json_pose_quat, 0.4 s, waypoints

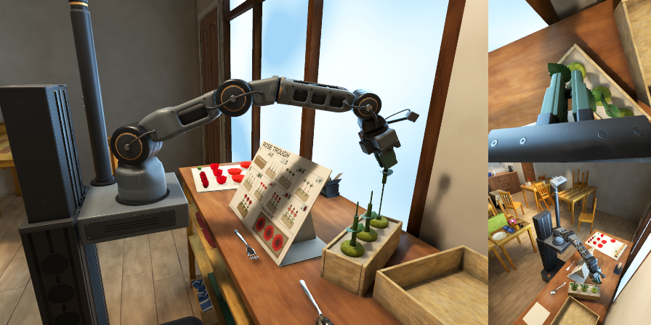R 714 -290 274, 49 -10 -87, -20 -98 0, 10. Base. Camera 59 -864 500, 34 89 -28, 93 -36 0
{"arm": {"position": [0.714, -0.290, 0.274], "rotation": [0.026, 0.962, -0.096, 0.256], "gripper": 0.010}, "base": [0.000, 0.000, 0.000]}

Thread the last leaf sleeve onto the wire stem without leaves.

{"arm": {"position": [0.715, -0.290, 0.264], "gripper": 0.000}}
